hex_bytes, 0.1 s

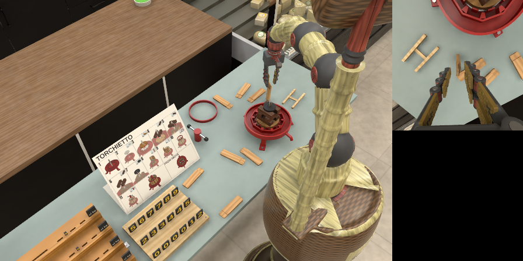R 303 1272 1388, 0 100 0, -98 0 -18, 30. Base. Camera 1415, -4 76 65, 100 5 0

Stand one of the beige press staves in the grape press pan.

7FF7FE851800800800FFB800800800
